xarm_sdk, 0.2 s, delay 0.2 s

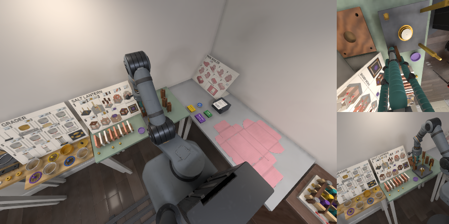R 587 6 118, 0 1 -100, -86 -51 -1, 35. Base. Camera 3 130 840, 50 -31 -81, -52 -85 0
arm.set_servo_cartesian([587.3, 5.8, 118.3, -179.5, 0.6, -59.3])
arm.set_gripper_position(231)
base.move(0.0, 0.0, 0.0)

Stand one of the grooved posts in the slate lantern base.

arm.set_servo_cartesian([587.0, 7.3, 115.7, -179.4, 0.5, -59.3])
arm.set_gripper_position(350)
